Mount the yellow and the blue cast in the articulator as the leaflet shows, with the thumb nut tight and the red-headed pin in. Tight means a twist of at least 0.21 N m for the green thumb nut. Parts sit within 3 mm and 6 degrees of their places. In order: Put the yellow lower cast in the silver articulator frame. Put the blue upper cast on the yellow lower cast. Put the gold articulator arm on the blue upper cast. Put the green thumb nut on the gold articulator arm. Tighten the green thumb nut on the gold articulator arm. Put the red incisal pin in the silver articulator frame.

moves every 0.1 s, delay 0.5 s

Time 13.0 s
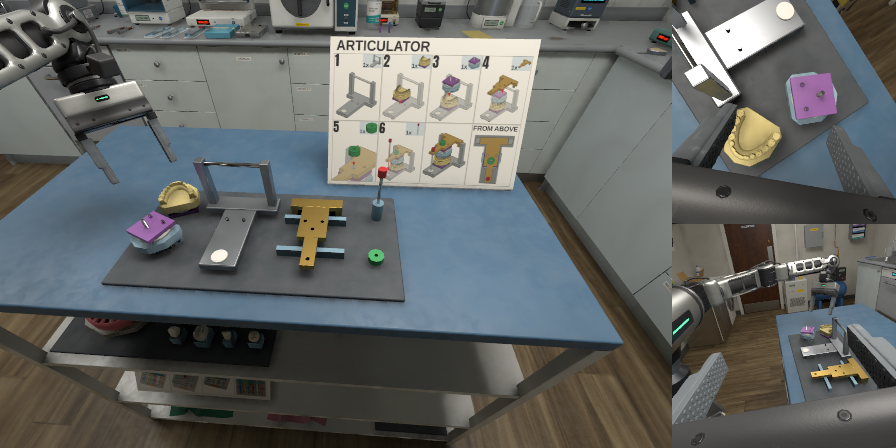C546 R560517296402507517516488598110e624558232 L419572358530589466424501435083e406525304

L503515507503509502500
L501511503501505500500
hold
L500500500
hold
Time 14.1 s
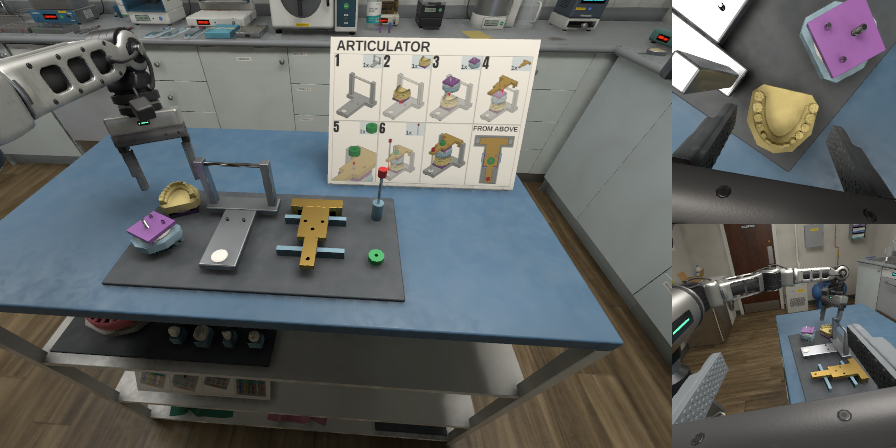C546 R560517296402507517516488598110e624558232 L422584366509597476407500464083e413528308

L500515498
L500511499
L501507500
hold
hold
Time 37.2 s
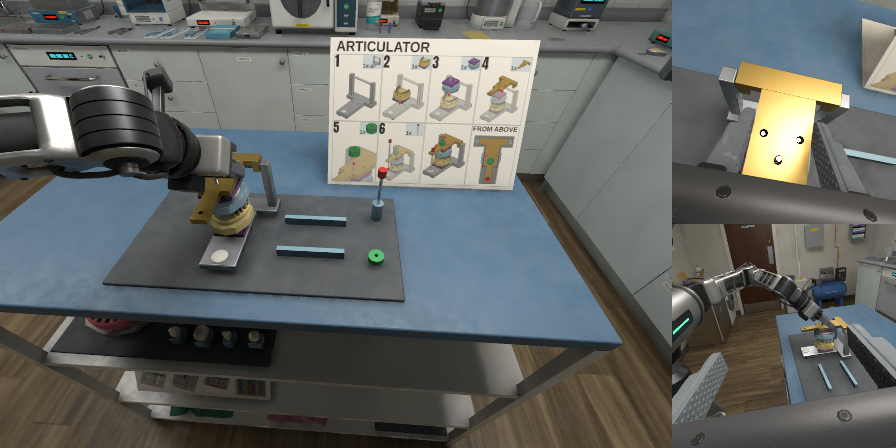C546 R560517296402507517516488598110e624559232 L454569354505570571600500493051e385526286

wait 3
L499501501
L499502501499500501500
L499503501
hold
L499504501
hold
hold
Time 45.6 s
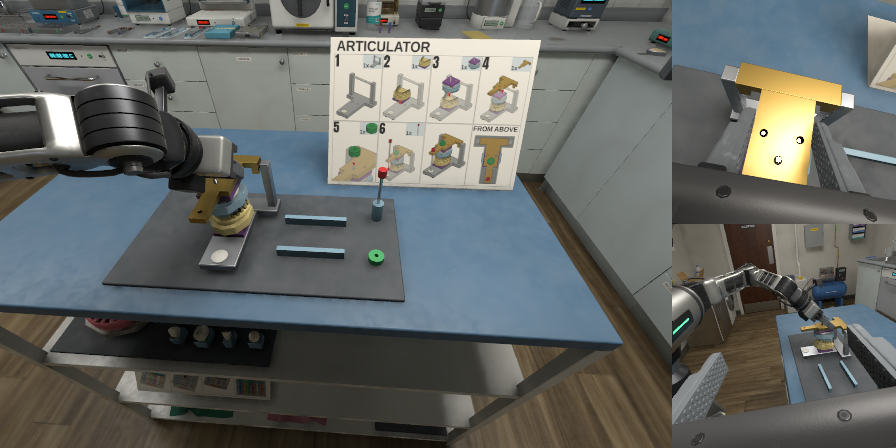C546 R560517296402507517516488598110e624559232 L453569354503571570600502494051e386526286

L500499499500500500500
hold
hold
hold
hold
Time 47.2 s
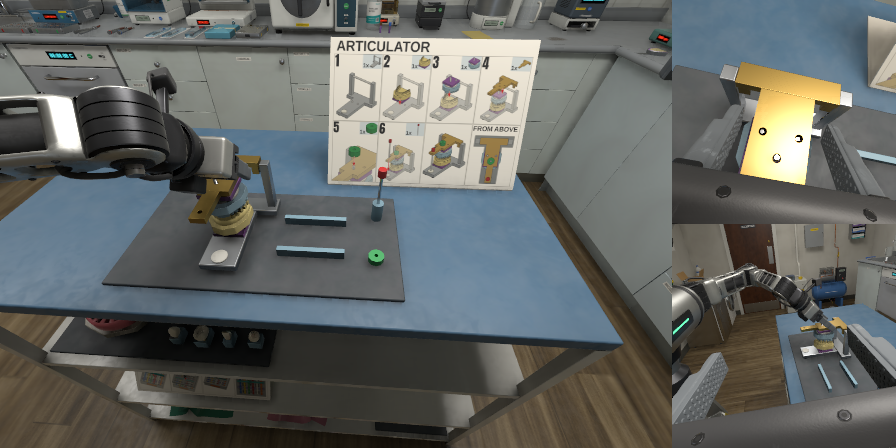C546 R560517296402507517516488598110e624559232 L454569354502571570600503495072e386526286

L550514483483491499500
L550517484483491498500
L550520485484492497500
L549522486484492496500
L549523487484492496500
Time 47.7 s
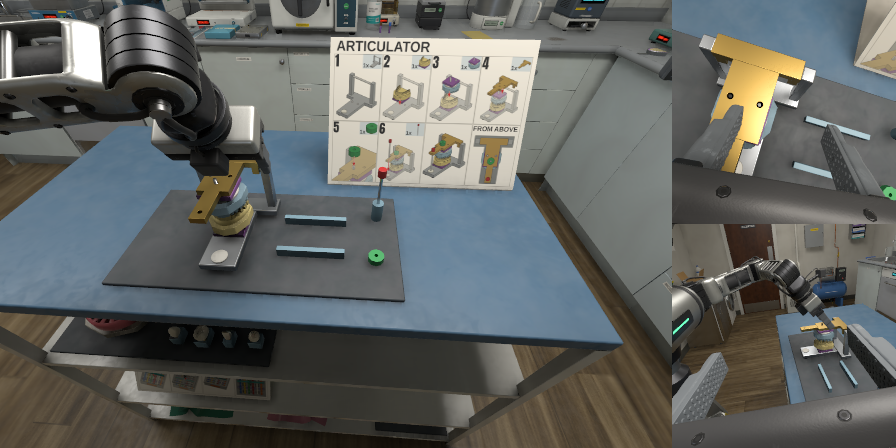C546 R560517296402507517516488598110e624559232 L469563345496585552600501505071e404519302

L549523488485492495500
L547525489485492495500
L542527490487493495500
L529526494493495496500
L515521497498496498500
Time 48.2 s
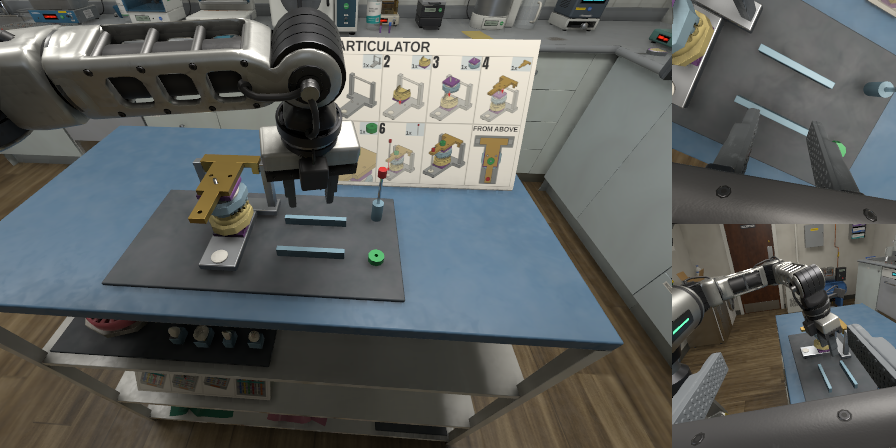C546 R560517296402507517516488598110e624559232 L496573336494597522598501521044e431523314

L505512499
L501504500
hold
hold
L500511501
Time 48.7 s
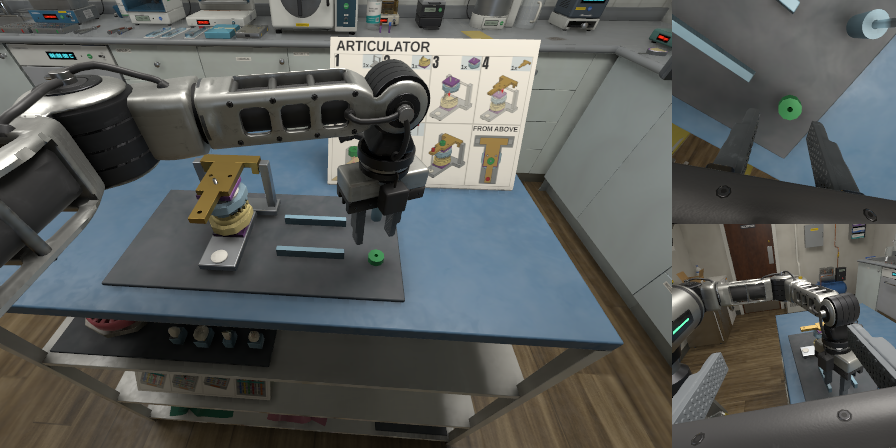C546 R560517296402507517516488598110e624558232 L517587331500600500594500533044e447533315

L500522501
L500524500
L500519500
L500512500
L500506500
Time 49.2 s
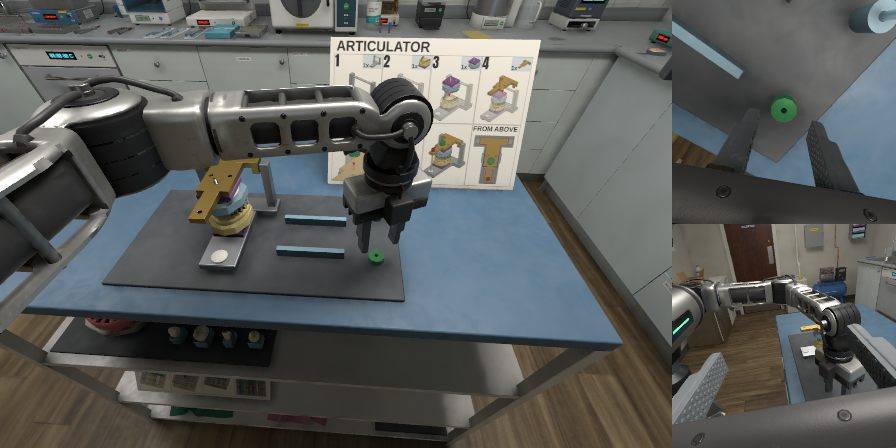C546 R560517296402507517516488598110e624559232 L518591331500600500594500534044e448534315

hold
L500500500
L500500500500500500460
L500500500500500501460
L500500500500500500475
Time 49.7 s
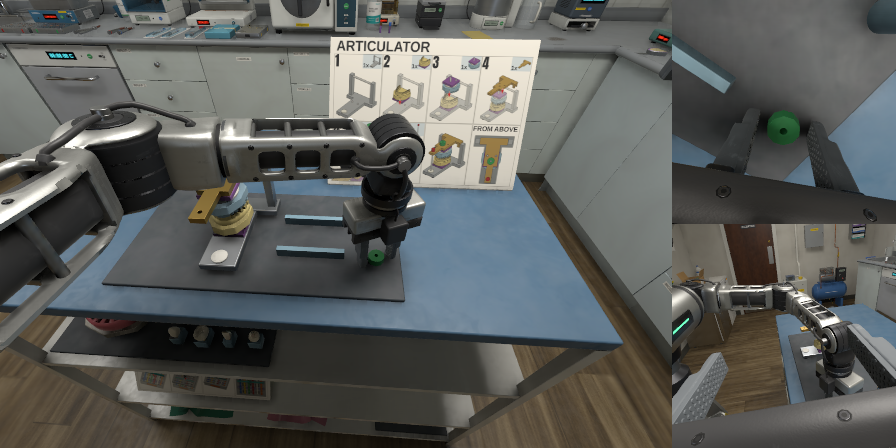C546 R560517296402507517516488598110e624559232 L518599331500600500594500534044e448539315

L500500500500500500500
hold
hold
hold
hold
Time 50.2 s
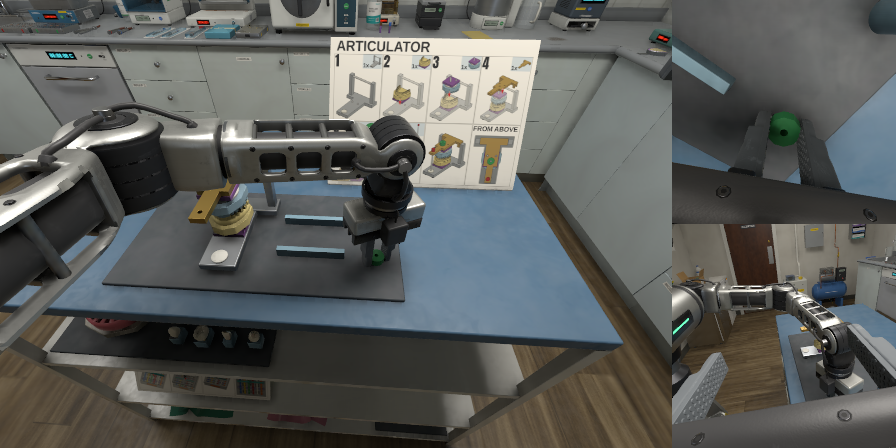C546 R560517296402507517516488598110e624559232 L518599331500600500594500534025e448539315

R494507509499504497460 L494487501
R488514519498509495460 L487475503500499500500
R483518525497512493460 L475468506500497500500
R481521529496514492468 L466467507500494500500
R480522530496515491500 L460469508500490500500
R481523530495515491500 L458471509499486500500
R482523530494515492500e503481517 L457472510499484500500e465484493
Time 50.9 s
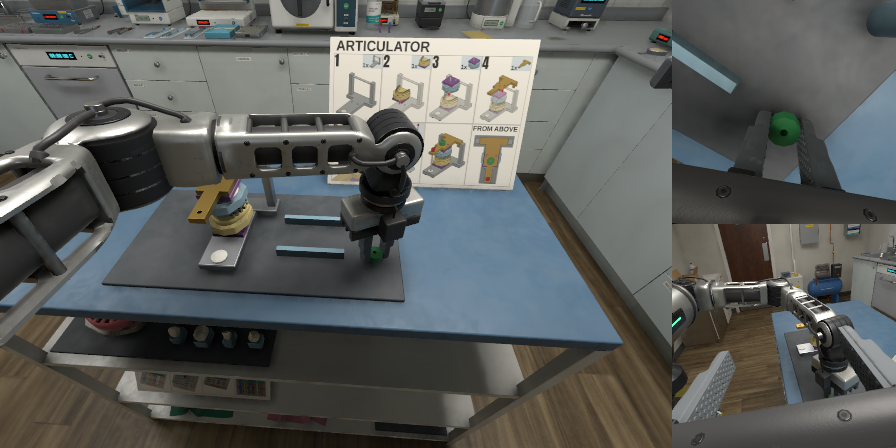C546 R557520300403511523521489597070e625557231 L515594332500600500594500535025e445536315

R482522531494515493500e498498527 L457474511500484500500e466484490
R481522530494515493500e493507535 L456476511500485501500
R481522529494515493500 L455478511499485500500
R481522530493515493500 L454479511500484500500
R481522530492515493500 L453481511500484500500
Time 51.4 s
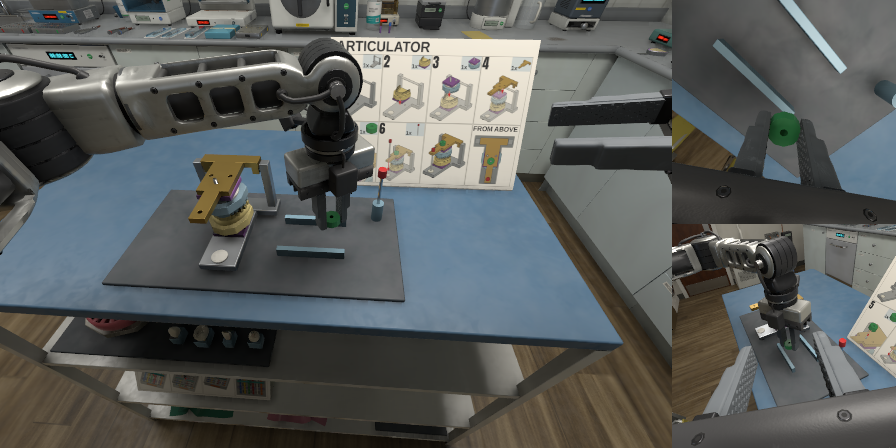C546 R547532316415529545545493589038e628544235 L494577336501600500584499553025e426527313

R482522530492516494500 L453485512500485501500
R482523529492516495500 L455489511500486501500
R481524529492515495500 L466497509500488500500
R482524529491515495500 L477504506500492500500
R483523527491515496500 L489505503500496501500
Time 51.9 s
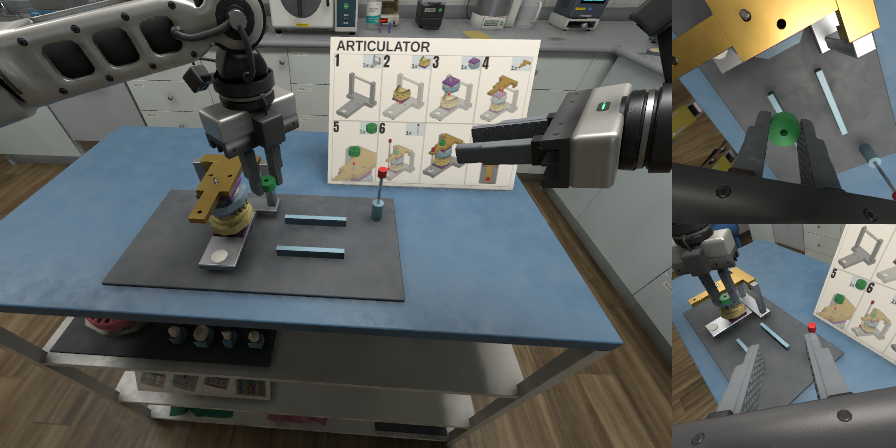C546 R537545332435546560566496575038e622550256 L469565342501600500565499576025e408522305

R485522524492513496500 L497502501
R489518518494510497500 L500500500500500500500
R492513513496508499500
R496507506
R499503501
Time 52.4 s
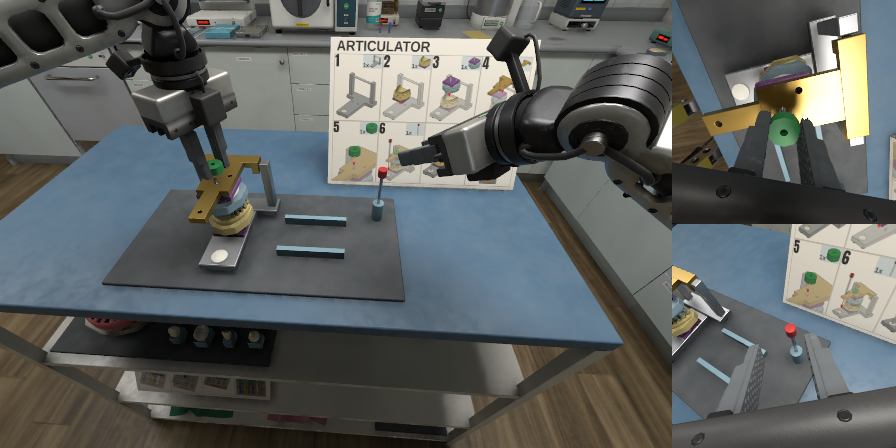C546 R528556347456560567583499556038e609555274 L453564347500600500550500587025e400522300

L501500500
R500500500
hold
L499501500
L499502499
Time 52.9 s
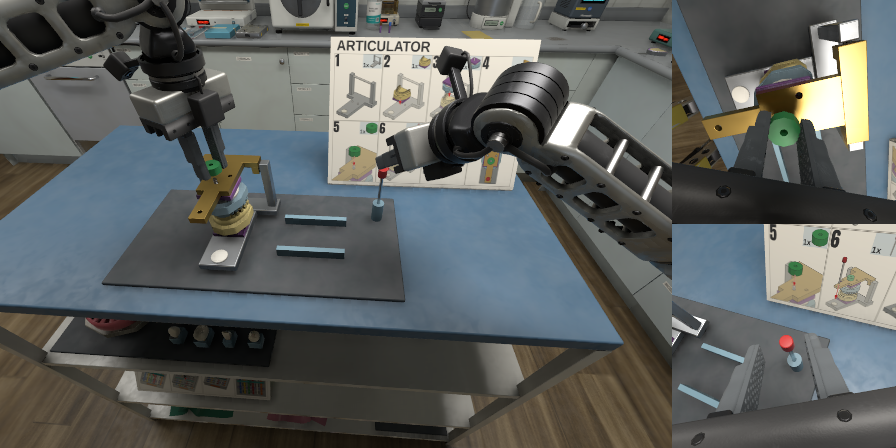C546 R524563354467566567590500544038e598557283 L453564347500600500550500587025e400522300

L499504499
L500505500
L500506500
L500506500
L500505500
L500504500
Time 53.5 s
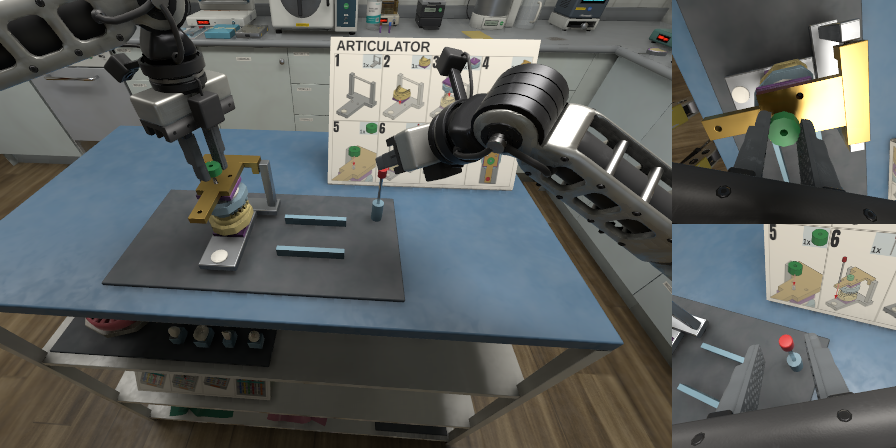C546 R524563354467566567590500544038e598557283 L453565346500600500550500587025e400523299

hold
hold
L500501500500523500505
L500501500500545500500
L500501500500553500500
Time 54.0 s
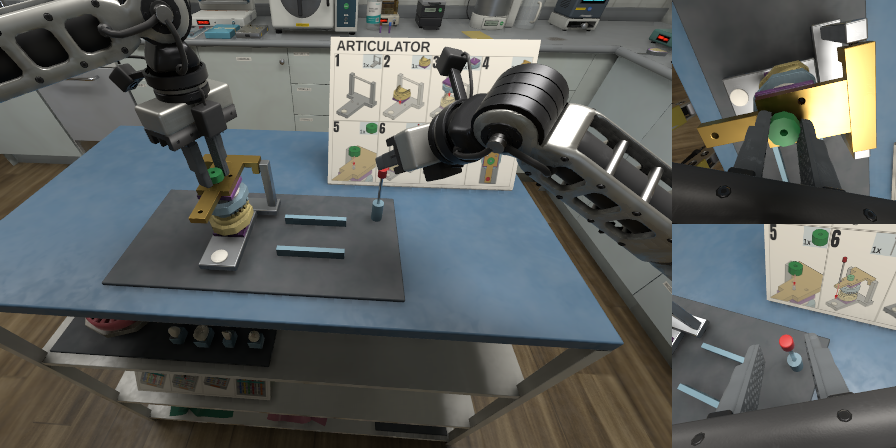C546 R524563354467566567590500544038e598557283 L453567347500600500550500587025e399524299

L500501500500554500500
L500501500500554500500e500499500
L500501500500554500500
L500501500500554500500
L500501500500554500500
L500501500500554500500
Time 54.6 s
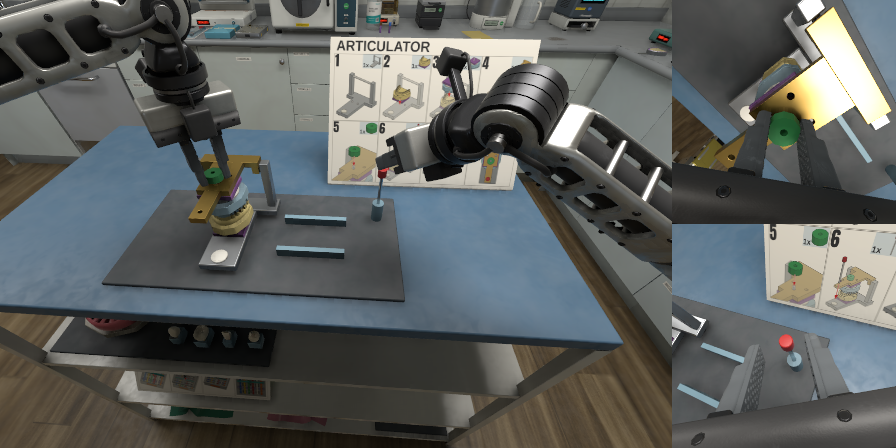C546 R524563354467566567590500544038e598557283 L453567347500600500591500541025e400525300

L500501500500554500500
L500501500500553500500
L500501500500553500500
L500500500500554500500e499498499
L500500500500554500500
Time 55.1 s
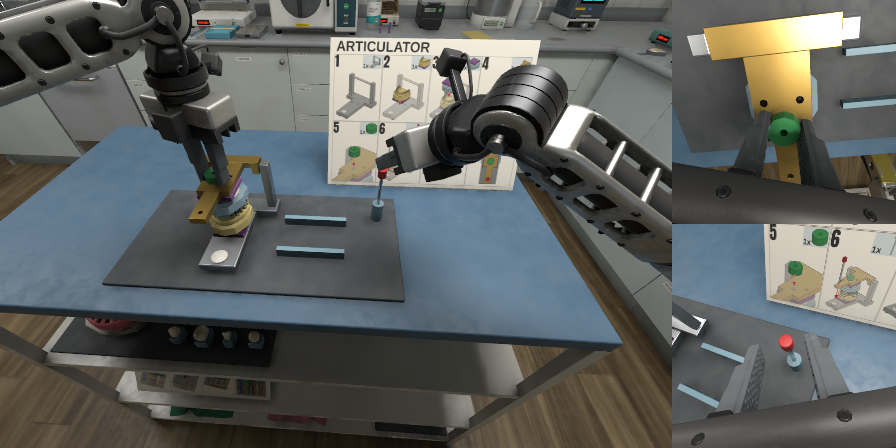C546 R524564354467566567590500544038e598557283 L453567347500600500583500444025e400525300

L500500500500554500500
L500500500500554500500
L500500500500554500500
L500500500500553500500
L500500500500553500500
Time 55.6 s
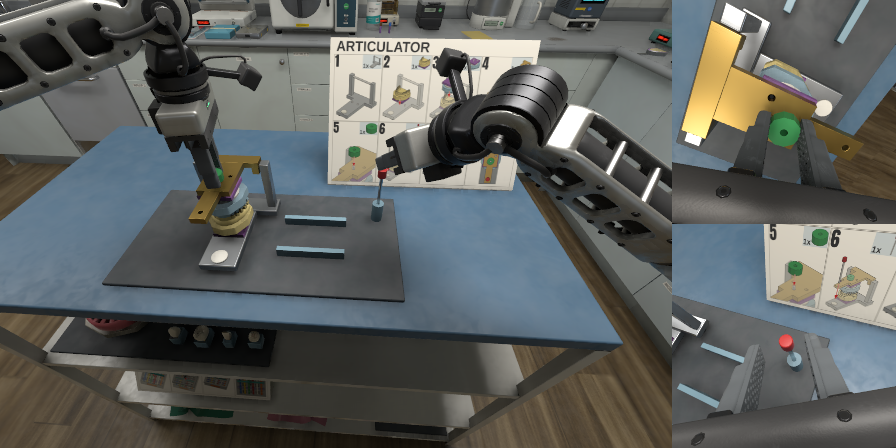C546 R524564354467566567590500544038e598557283 L453568346500600500496500400025e400525300

L500500500500554500500
L500500500500554500500
L500500500500554500500e499497499
L500500500500554500500
L500500500500550500500
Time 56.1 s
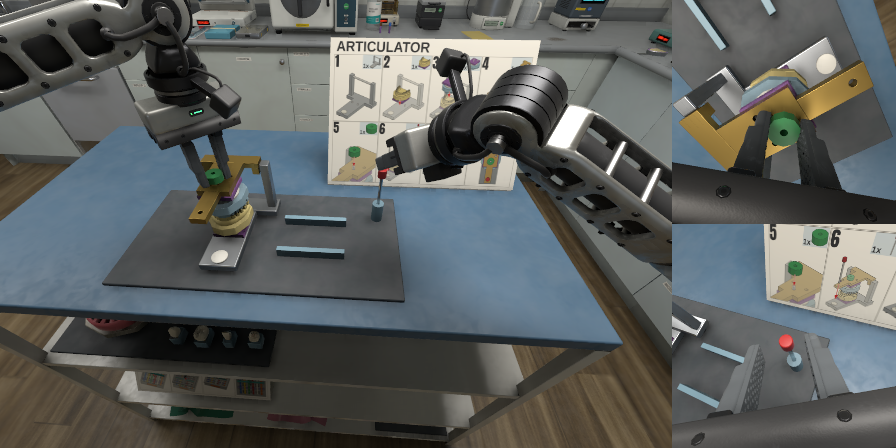C546 R524564354467566567590500544038e598557283 L453568346500600500413500450025e400526300

L500500500500531500500
L500500500500511500500
hold
hold
L500500500500477500517
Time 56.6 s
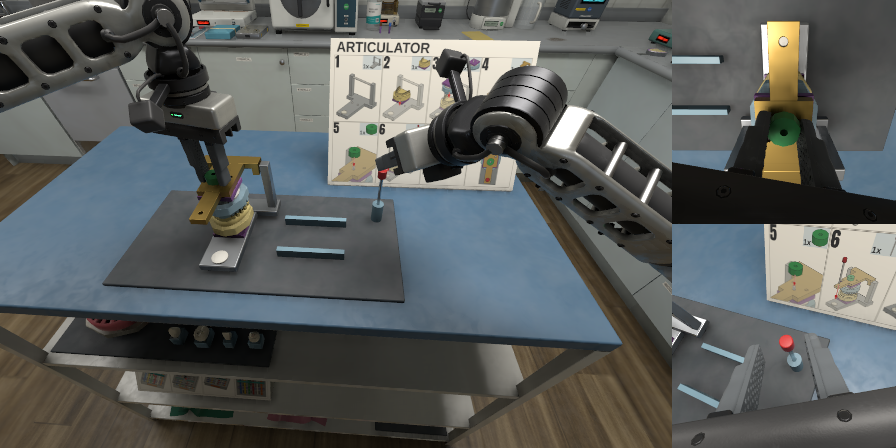C546 R524564354467566567590500544038e598557283 L453568346500600500412500547025e400526300

L500499500500454500500
L500499500500445500500
L500500501500444500500
L500500501500444500500
L500500500500445500500e498497498
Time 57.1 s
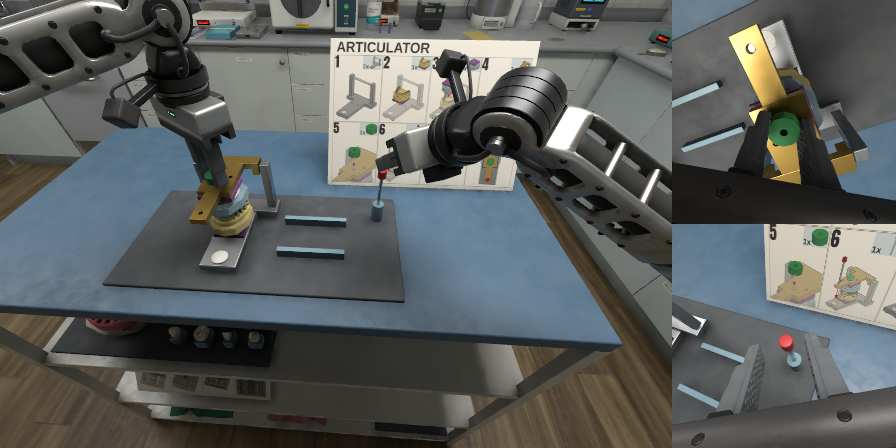C546 R524564354467566567590500544038e598557283 L453568346500600500419500559025e400526300

L500500500501445500500
L500500500501444500500
L500500500500444499500
L500500500500445499500
L500500500500445500500
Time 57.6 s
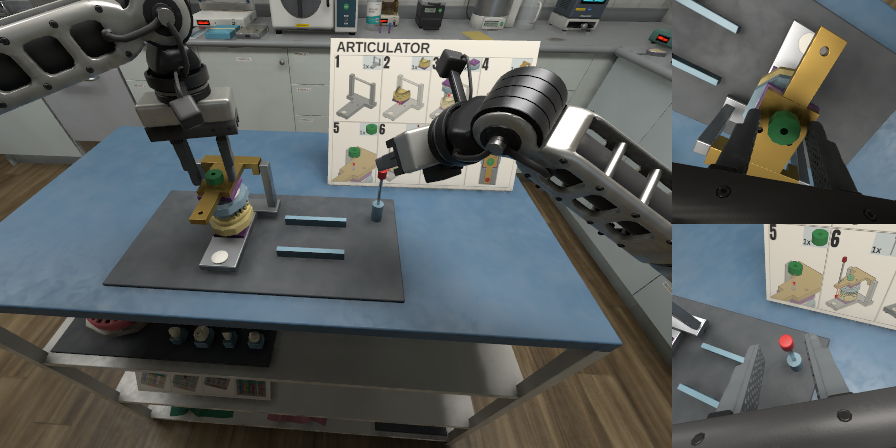C546 R524564354467566567590500544038e598557283 L453568347500600500408500461042e400526300

L500500500500445500500
L500500500500444500500e499497499
L500500500500444500500
L500500500500445500500
L500500500500445500500
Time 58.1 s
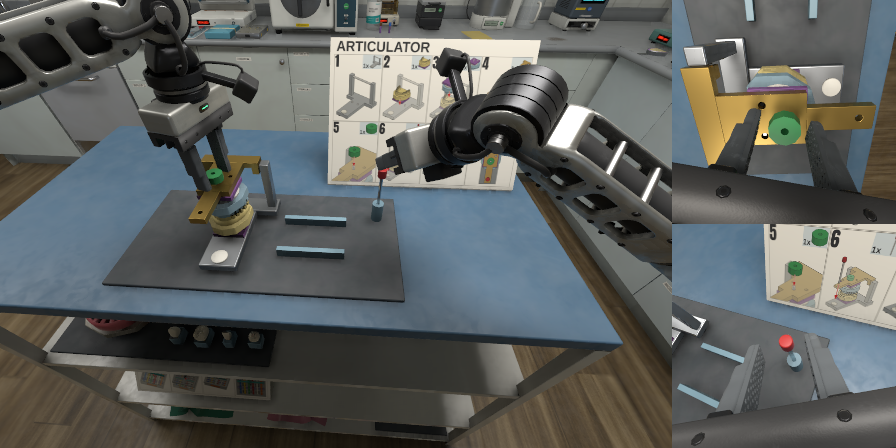C546 R524564354467566567590500544038e598557283 L453567347500600500487500401042e400526300

L500500500500445500500
L500500500500444500500
L500500500500444500500e498496498
L500500500500449500500
L500499500500468500500
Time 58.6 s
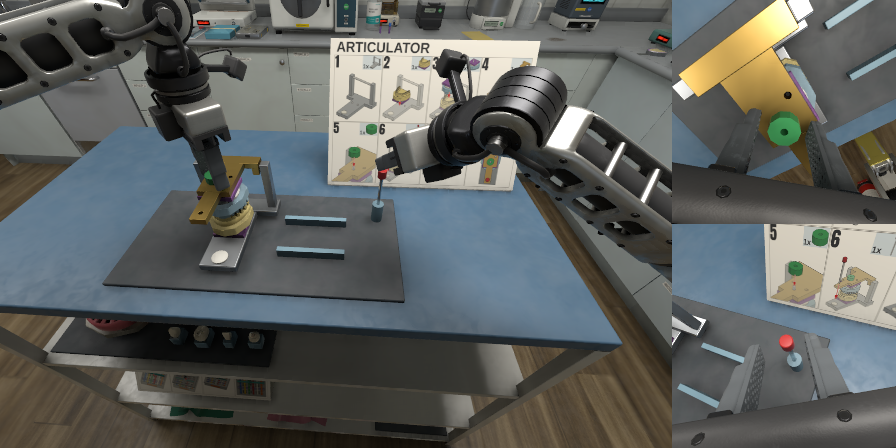C546 R524564354467566567590500544038e598557283 L453568347500600500580500439042e400525300

L500500500500488500500
L500500500
L500500500500501500479
hold
hold
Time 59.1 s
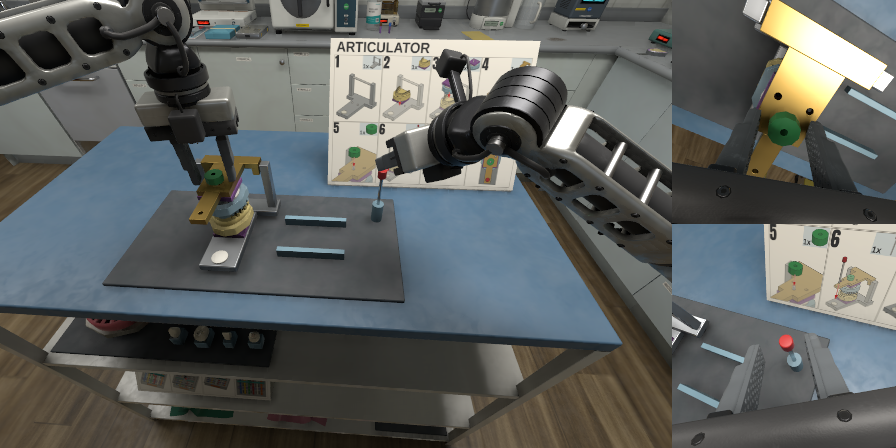C546 R524564354467566567590500544038e598557283 L453568347500600500595500532042e400524300

hold
L500500500500504500493
L500500500500523500504
L500500500500544500500
L500500500500553500500
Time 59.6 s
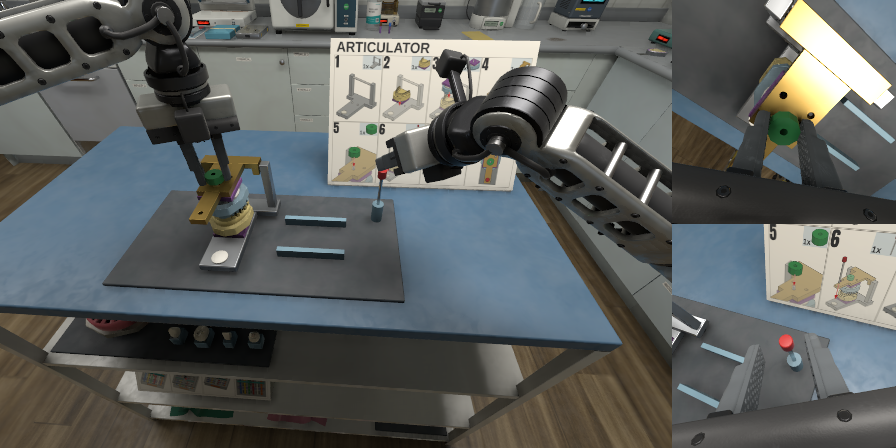C546 R524564354467566567590500544038e598557283 L453568347500600500593500536026e400524300

L500500500500555500500
L500500500500556500500
L500500500500556500500
L500500500500555500500
L500500500500555500500
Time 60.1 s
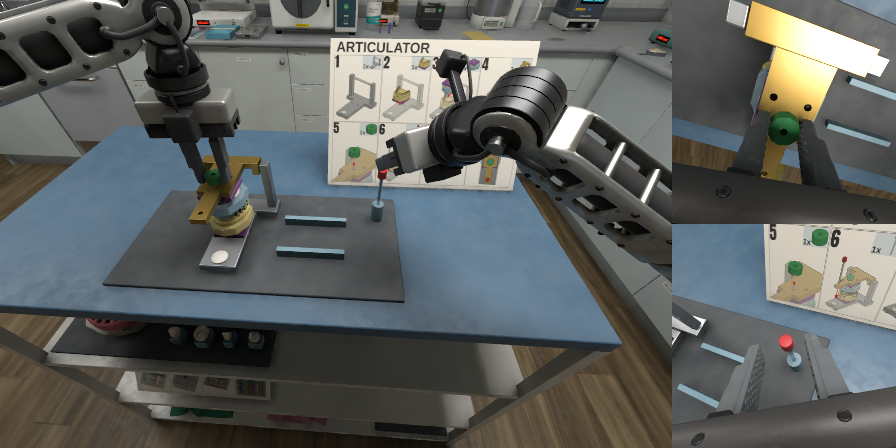C546 R524564354467566567590500544038e598557283 L453568347500600500598500483026e400525300

L500500500500556500500e498498498
L500500500500556500500
L500500500500555500500
L500500500500555500500
L500500500500556500500
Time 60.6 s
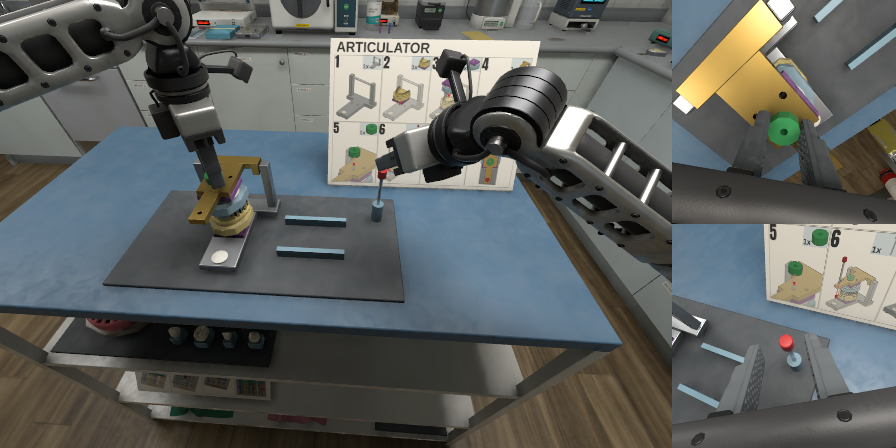C546 R524564354467566567590500544038e598557283 L453568347500600500534500406026e400526300

L500500500500556500500
L500500500500556500500
L500501500500555500500
L500501500500555500500e499498499
L500501500500556500500
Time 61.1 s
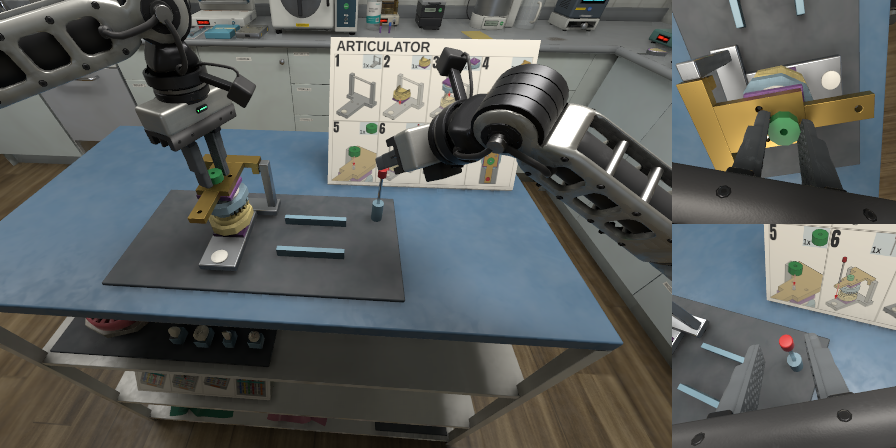C546 R524564354467566567590500544038e598557283 L453567346500600500436500424026e400526300

L500501500500556500500
L500501500500552500500
L500501500500532500500
L501500500500511500500
L501500500500502500500
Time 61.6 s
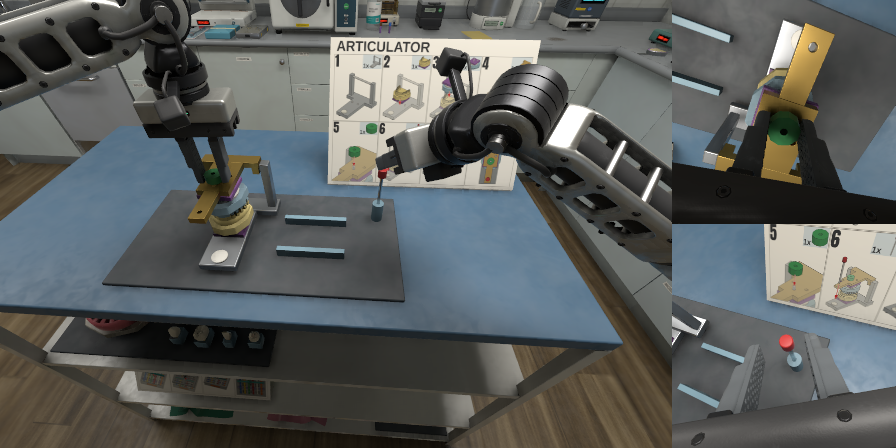C546 R524564354467566567590500544038e598557283 L453567346500600500402500518026e400526300

hold
L500501500500496500516
L500501500500477500500
L500500500500456500500
L500499501500446500500
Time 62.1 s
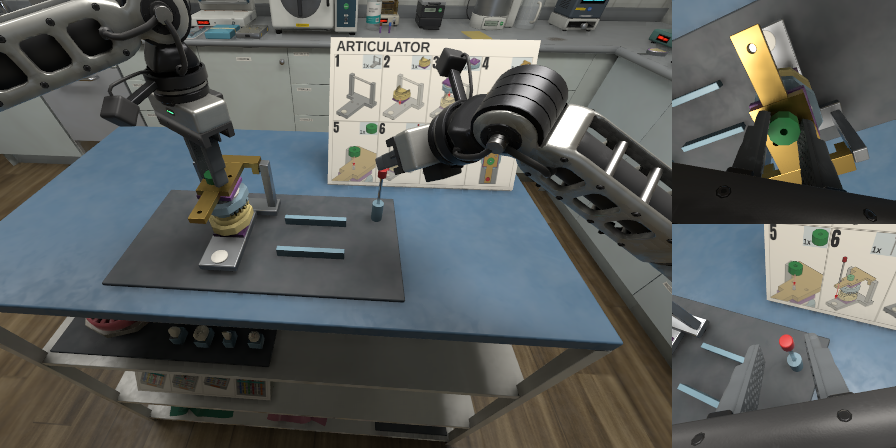C546 R524564354467566567590500544038e598557283 L453567346500600500422500563026e400526300

L500500500500445500500
L500500500500444500500e499497499
L500500500500444500500
L500500500500445500500
L500501500500445500500
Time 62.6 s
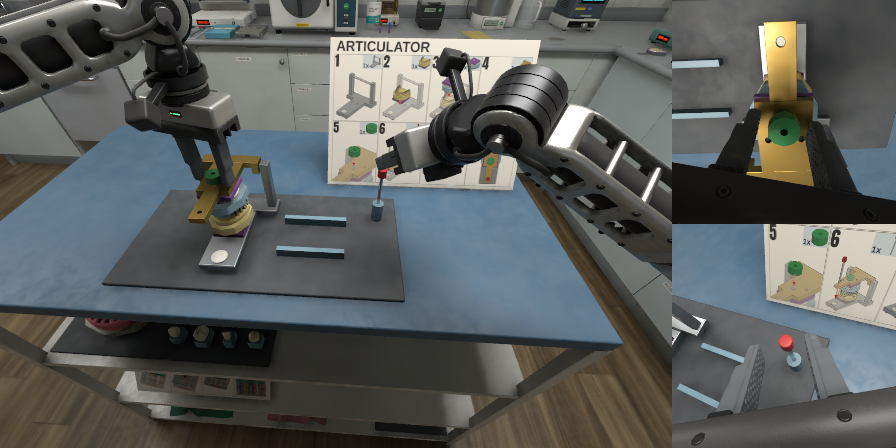C546 R524564354467566567590500544038e598557283 L453567347500600500401500513042e400526300

L500500500500444500500
L500500500500444500500
L500500500500445500500e498497498
L500500500500445500500
L500500500500444500500
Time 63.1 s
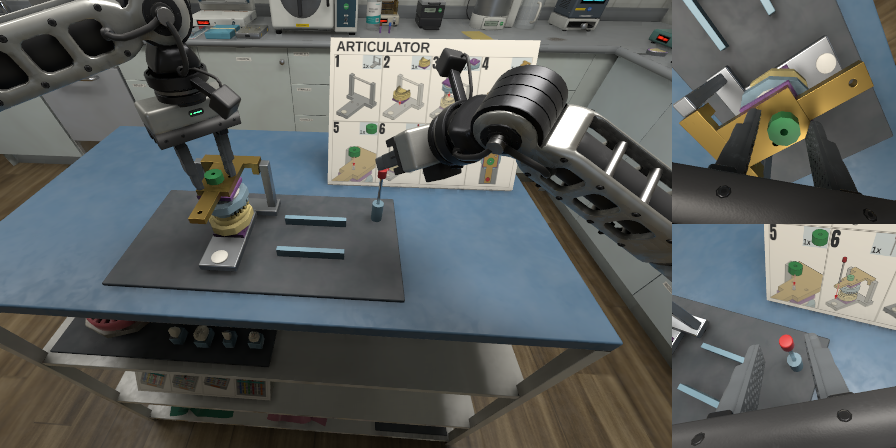C546 R524564354467566567590500544038e598557283 L453568347500600500439500421042e400526300

L500500500501444500500
L500500500501445500500
L500500500500445500500
L500500500500445500500
L500500500500445500500e499496499
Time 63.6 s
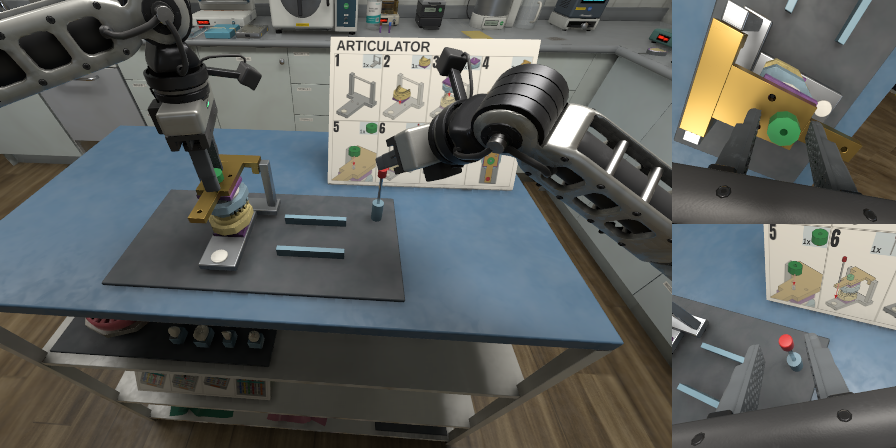C546 R524563354467566567590500544038e598557283 L453567346500600500539500408042e400525300

L500500500500444500500
L500500500500448500500
L500501500500468500500
L500500500500489500500
hold
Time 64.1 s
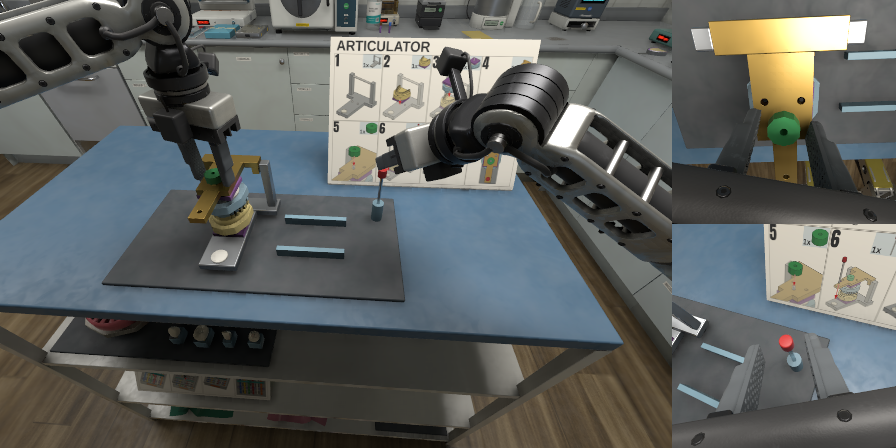C546 R524564354467566567590500544038e598557283 L453568346500600500599500487042e400525299

L500500500500500500479
hold
hold
hold
L500500500500504500500
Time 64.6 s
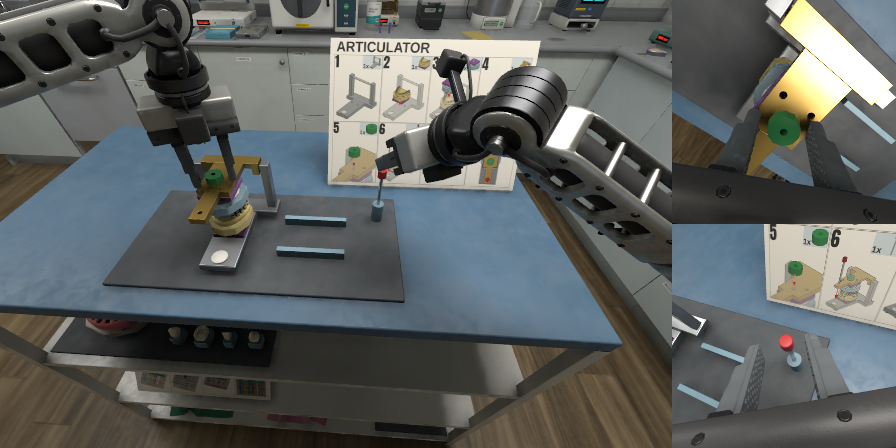C546 R524564354467566567590500544038e598557283 L453568346500600500593500536042e399525299

L500500500500523500492
L500500500500544500500
L500500500500554500500
L500500500500555500500
L500500500500555500500
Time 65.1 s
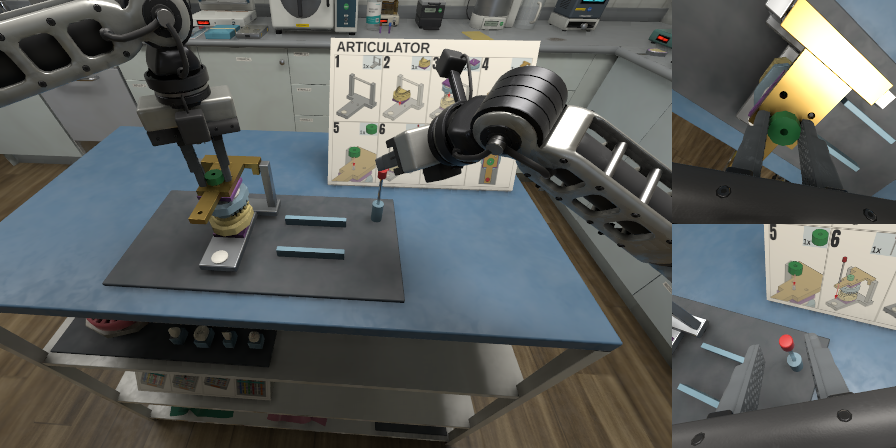C546 R524564354467566567590500544038e598557283 L453568346500600500594500534027e399525299

L500500500500556500500
L500501500500556500500e499498499
L500501500500556500500
L500501500500555500500
L500501500500555500500
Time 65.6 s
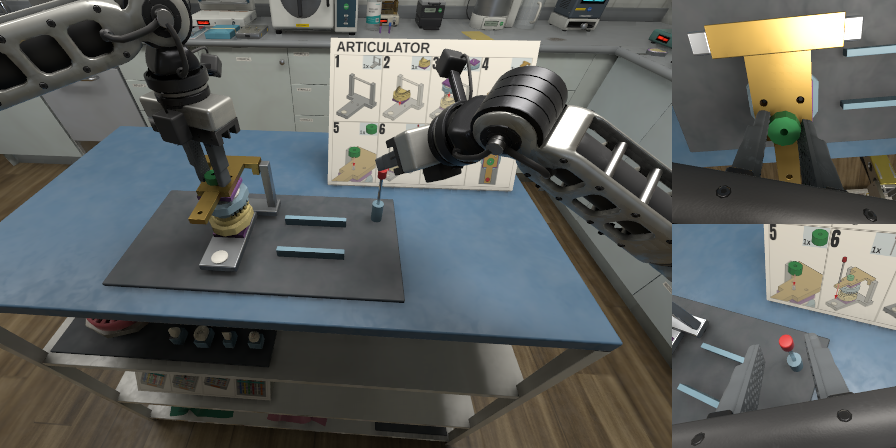C546 R524564354467566567590500544038e598557283 L453568346500600500583500444027e399526299

L500501500500556500500
L500501500500556500500
L500501500500555500500
L500501500500555500500
L500501500500556500500
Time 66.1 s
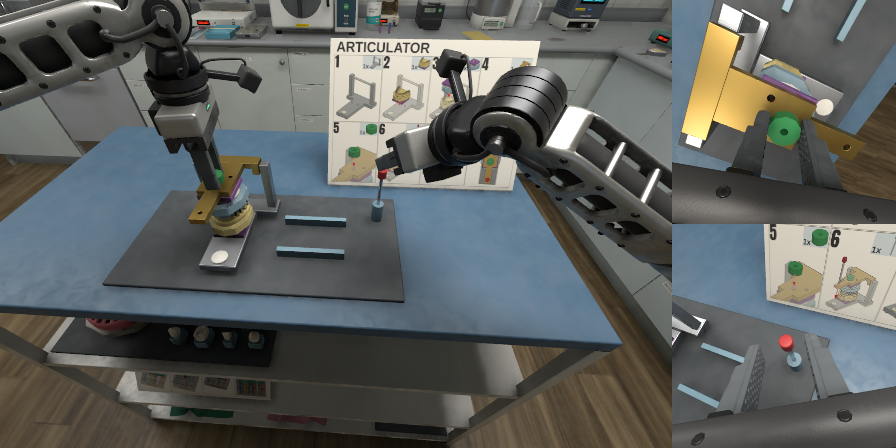C546 R524564354467566567590500544038e598557283 L453568346500600500493500400027e399526299

L500501500500556500500
L500501500500556500500e499498499
L500501500500555500500
L500501500500555500500
L500501500500552500500
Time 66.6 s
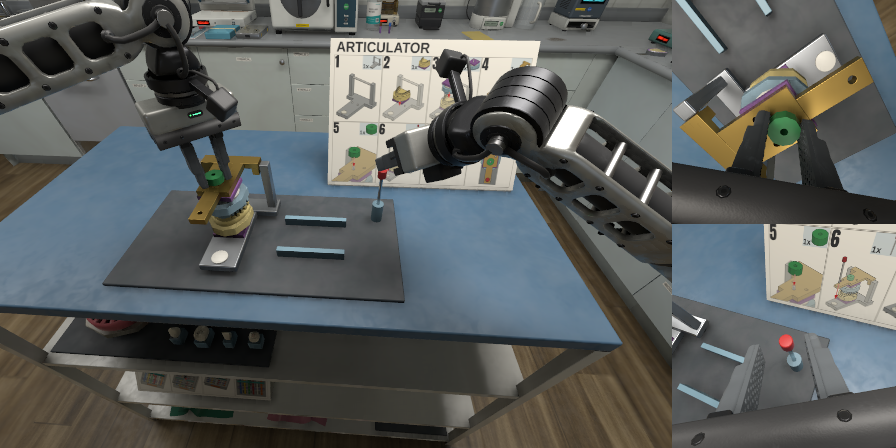C546 R524564354467566567590500544038e598557283 L453568347500600500410500456027e400527300

L500501500500533500500
hold
hold
L500501500500500500500
hold
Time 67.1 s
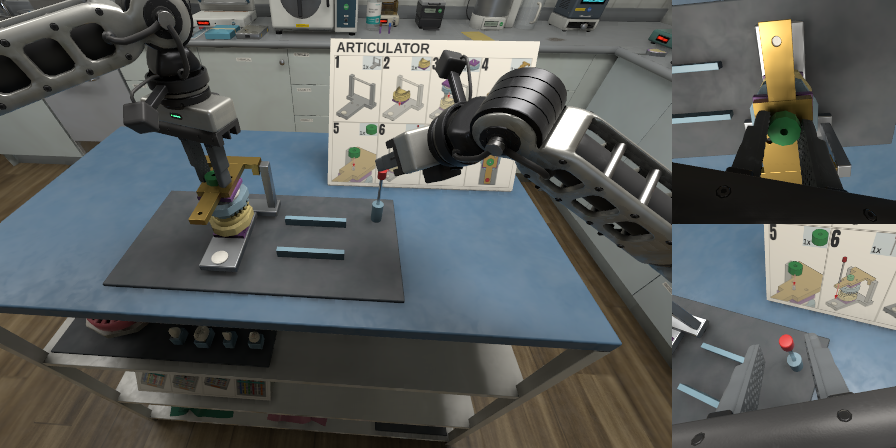C546 R524564354467566567590500544038e598558283 L453568347500600500411500546027e400527300

L500501500500496500515
L500501500500476500500
L500501500500455500500
L500499500500446500500
L500499500500445500500e498497498
L500500500500445500500
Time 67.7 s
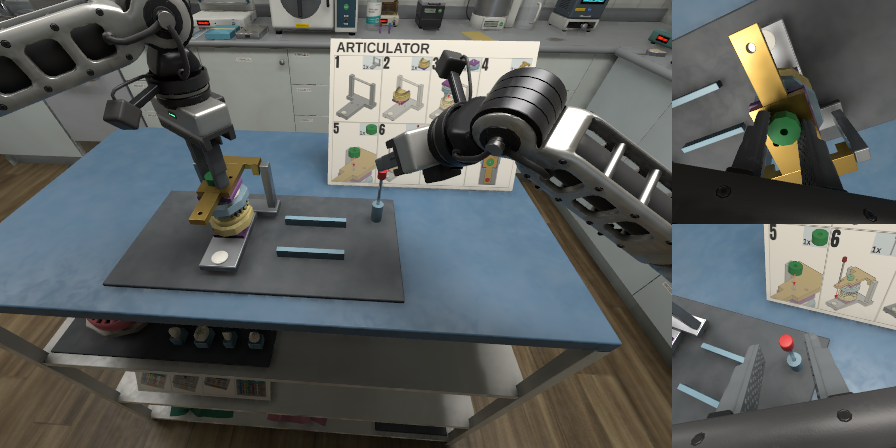C546 R524564354467566567590500544038e598558283 L453568347500600500422500562027e400527300

L500500500500444500500
L500500500500444500500
L500500500500445500500
L500500500500445500500
L500500500500444500500
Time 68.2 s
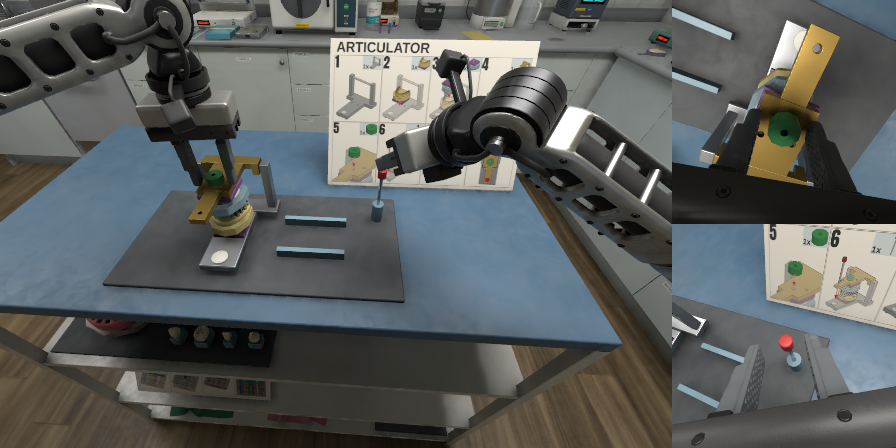C546 R524564354467566567590500544038e598557283 L453568347500600500404500471042e400526300

L500500500500444500500e498496498
L500500500500445500500
L500500500500445500500
L500500500500444500500
L500500500500444500500
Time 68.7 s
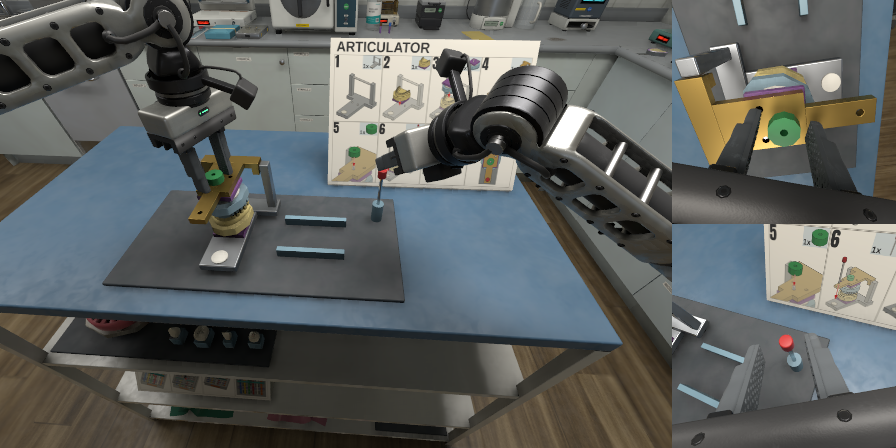C546 R524564354467566567590500544038e598557283 L453568346500600500467500406042e400526300

L500500500500445501500
L500500500500445501500
L500500500500445500500
L500500500500444500500e498496498
L500500500500444500500
